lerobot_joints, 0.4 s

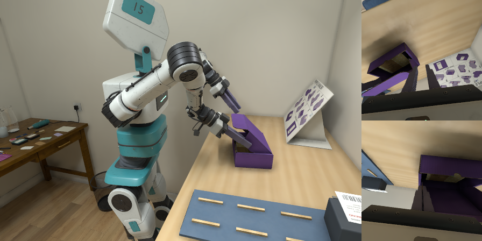R joints 126 18 -131 130 -136 71 130, 512 -97 105, 81 -2 -58, 5 100 4, 2. L joints 125 40 -106 126 -103 77 66, 487 135 181, 62 0 -78, 30 93 23, 27. Torso joints 390. Base. Camera 383 -880 498, -17 92 -35, 99 16 -4
{"right_j1.pos": 126.0, "right_j2.pos": 17.8, "right_j3.pos": -130.9, "right_j4.pos": 130.1, "right_j5.pos": -135.5, "right_j6.pos": 71.2, "right_j7.pos": 130.5, "right_grip.pos": 2, "left_j1.pos": 124.6, "left_j2.pos": 39.9, "left_j3.pos": -106.1, "left_j4.pos": 125.9, "left_j5.pos": -103.3, "left_j6.pos": 76.8, "left_j7.pos": 65.8, "left_grip.pos": 21, "t1.pos": 390.3, "forward.pos": 0.0, "left.pos": 0.0, "turn_left.pos": 0.0}

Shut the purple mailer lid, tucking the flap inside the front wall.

{"right_j1.pos": 125.9, "right_j2.pos": 17.6, "right_j3.pos": -130.9, "right_j4.pos": 130.1, "right_j5.pos": -135.7, "right_j6.pos": 71.6, "right_j7.pos": 130.8, "right_grip.pos": 0, "left_j1.pos": 126.9, "left_j2.pos": 37.3, "left_j3.pos": -104.0, "left_j4.pos": 115.9, "left_j5.pos": -89.3, "left_j6.pos": 78.2, "left_j7.pos": 40.2, "left_grip.pos": 23, "t1.pos": 389.9, "forward.pos": 0.0, "left.pos": 0.0, "turn_left.pos": 0.0}
